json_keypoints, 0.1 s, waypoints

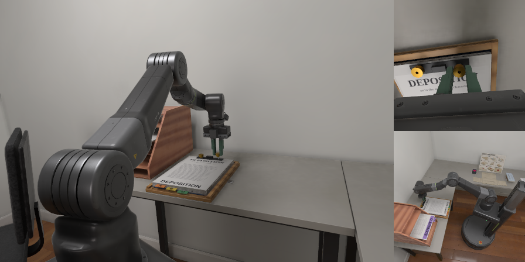R 745 246 847, 0 0 -100, 25 -97 0, 22. Base. Camera -119 -429 1209, 72 66 -23, 66 -74 -6
{"arm": {"points": [744.7, 246.1, 967.1, 739.4, 265.8, 847.1, 749.7, 225.6, 847.1]}, "base": [0.0, 0.0, 0.000]}

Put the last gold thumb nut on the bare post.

{"arm": {"points": [746.9, 246.9, 958.1, 742.4, 264.8, 838.1, 751.4, 228.3, 838.2]}, "base": [-0.3, -0.3, 0.000]}
